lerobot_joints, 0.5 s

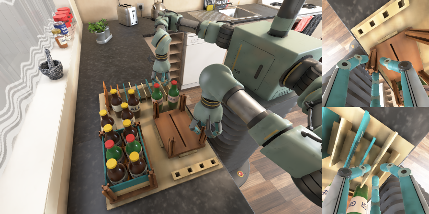R joints 97 61 -95 128 -122 108 38, 382 -279 76, 0 -1 -100, -100 9 0, 28, tips 0 -22 146, 19 11 147, -19 11 147. L joints 97 35 -84 122 -117 117 44, 386 125 131, -5 0 -100, 99 -9 -5, 35, tips 0 20 146, 24 -13 148, -24 -14 148. Torso joints 375. Base. Camera 659 373 607, -26 -64 -72, -92 40 -2
{"right_j1.pos": 96.9, "right_j2.pos": 61.1, "right_j3.pos": -95.5, "right_j4.pos": 128.5, "right_j5.pos": -121.7, "right_j6.pos": 107.5, "right_j7.pos": 38.0, "right_grip.pos": 20, "right_thumb_x.pos": 0.0, "right_thumb_y.pos": -21.8, "right_thumb_z.pos": 146.5, "right_index_x.pos": 19.2, "right_index_y.pos": 10.8, "right_index_z.pos": 146.6, "right_middle_x.pos": -19.2, "right_middle_y.pos": 10.8, "right_middle_z.pos": 146.5, "left_j1.pos": 96.8, "left_j2.pos": 34.9, "left_j3.pos": -84.4, "left_j4.pos": 122.3, "left_j5.pos": -116.7, "left_j6.pos": 116.6, "left_j7.pos": 44.1, "left_grip.pos": 24, "left_thumb_x.pos": 0.0, "left_thumb_y.pos": 20.2, "left_thumb_z.pos": 146.5, "left_index_x.pos": 24.3, "left_index_y.pos": -13.5, "left_index_z.pos": 147.6, "left_middle_x.pos": -24.2, "left_middle_y.pos": -13.7, "left_middle_z.pos": 147.6, "t1.pos": 375.1, "forward.pos": 0.0, "left.pos": 0.0, "turn_left.pos": 0.0}

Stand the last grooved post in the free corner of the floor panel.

{"right_j1.pos": 96.9, "right_j2.pos": 61.1, "right_j3.pos": -95.5, "right_j4.pos": 128.5, "right_j5.pos": -121.7, "right_j6.pos": 107.5, "right_j7.pos": 38.0, "right_grip.pos": 19, "right_thumb_x.pos": 0.0, "right_thumb_y.pos": -21.6, "right_thumb_z.pos": 146.8, "right_index_x.pos": 19.1, "right_index_y.pos": 10.8, "right_index_z.pos": 147.1, "right_middle_x.pos": -19.0, "right_middle_y.pos": 10.7, "right_middle_z.pos": 147.1, "left_j1.pos": 100.1, "left_j2.pos": 35.0, "left_j3.pos": -82.6, "left_j4.pos": 123.2, "left_j5.pos": -114.8, "left_j6.pos": 118.6, "left_j7.pos": 44.3, "left_grip.pos": 17, "left_thumb_x.pos": 0.0, "left_thumb_y.pos": 15.7, "left_thumb_z.pos": 146.6, "left_index_x.pos": 19.2, "left_index_y.pos": -11.7, "left_index_z.pos": 146.7, "left_middle_x.pos": -19.6, "left_middle_y.pos": -10.7, "left_middle_z.pos": 147.0, "t1.pos": 375.1, "forward.pos": 0.0, "left.pos": 0.1, "turn_left.pos": 0.0}
